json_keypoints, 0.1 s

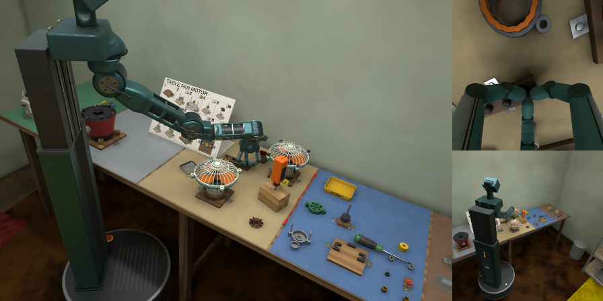R 624 111 822, 0 0 -100, -4 -100 0, 9, tips 0 -12 136, 12 7 136, -11 6 135. Base. Camera 326 -1122 1747, 13 82 -56, 99 -11 7
{"arm": {"points": [624.7, 110.8, 942.2, 625.0, 125.5, 822.2, 623.9, 96.6, 822.1], "thumb": [0.0, -11.9, 135.5], "index": [11.6, 6.7, 135.7], "middle": [-11.2, 6.5, 135.5]}, "base": [0.0, 0.0, 0.000]}

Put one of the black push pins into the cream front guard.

{"arm": {"points": [624.7, 110.8, 963.5, 624.9, 121.1, 843.6, 624.2, 101.1, 843.5], "thumb": [0.0, -6.3, 131.8], "index": [2.2, 1.0, 129.2], "middle": [-2.9, 1.4, 129.6]}, "base": [-0.1, 0.0, 0.000]}
